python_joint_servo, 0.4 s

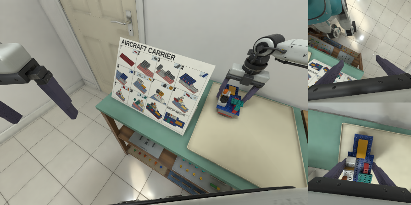R joints 96 59 -108 81 -84 78 54, 507 -411 52, 0 0 -100, -56 -83 0, 95. L joints 133 61 -109 123 -63 95 -119, 339 250 244, 0 0 -100, 0 100 0, 128. Torso joints 332. Base. Camera 146 -7 496, 64 -6 -77, -9 -100 0
right.servo_j([1.683, 1.032, -1.887, 1.413, -1.475, 1.362, 0.950])
right.gripper.move(0.095)
left.servo_j([2.318, 1.057, -1.896, 2.155, -1.093, 1.658, -2.080])
left.gripper.move(0.128)
torso.move(0.332)
base.move(0.000, 0.000, 0.000)

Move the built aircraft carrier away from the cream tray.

right.servo_j([1.654, 0.777, -1.845, 1.166, -1.429, 1.400, 0.971])
right.gripper.move(0.082)
